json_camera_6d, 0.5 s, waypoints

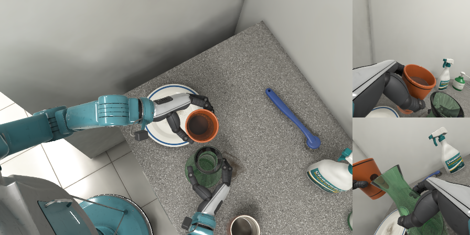R 78 131 960, -35 -80 48, 93 -35 10, 67, tips 15 7 124, 21 86 125, 4 92 125. L 60 21 868, 66 57 48, -63 77 -6, 64, tips 15 -5 124, 21 -85 125, 3 -85 125. Camera 1082, 0 -29 -96
{"right": {"position": [0.078, 0.131, 0.960], "rotation": [-0.086, -0.487, -0.869, 0.932, -0.348, 0.103], "gripper": 0.067, "thumb": [0.015, 0.007, 0.124], "index": [0.021, 0.086, 0.125], "middle": [0.004, 0.092, 0.125]}, "left": {"position": [0.060, 0.021, 0.868], "rotation": [0.405, 0.265, -0.875, -0.630, 0.775, -0.056], "gripper": 0.064, "thumb": [0.015, -0.005, 0.124], "index": [0.021, -0.085, 0.125], "middle": [0.003, -0.085, 0.125]}}

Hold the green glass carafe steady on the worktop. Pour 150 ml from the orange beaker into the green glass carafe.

{"right": {"position": [0.078, 0.131, 0.960], "rotation": [-0.086, -0.488, -0.869, 0.932, -0.348, 0.103], "gripper": 0.052, "thumb": [0.015, 0.030, 0.122], "index": [0.020, 0.072, 0.124], "middle": [0.004, 0.084, 0.124]}, "left": {"position": [0.057, 0.024, 0.863], "rotation": [0.409, 0.312, -0.858, -0.646, 0.763, -0.030], "gripper": 0.050, "thumb": [0.018, -0.029, 0.122], "index": [0.020, -0.069, 0.124], "middle": [0.004, -0.077, 0.124]}}
